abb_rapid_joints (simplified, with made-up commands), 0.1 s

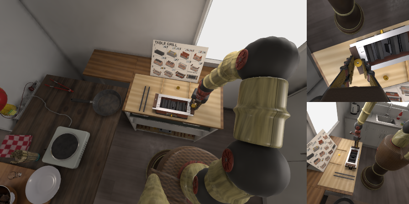R joints -10 19 41 101 0 20 -164, 488 85 140, -1 0 -100, 11 99 0, 25. Torso joints 417. Base. Camera 35 214 1045, 38 15 -91, 36 -93 0
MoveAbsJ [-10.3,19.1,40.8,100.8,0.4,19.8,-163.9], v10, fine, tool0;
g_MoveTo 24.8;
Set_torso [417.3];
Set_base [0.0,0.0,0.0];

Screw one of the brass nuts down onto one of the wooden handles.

MoveAbsJ [-10.3,19.1,40.7,100.8,0.6,19.9,-157.8], v10, fine, tool0;
g_MoveTo 0.1;
Set_base [0.1,0.2,0.0];
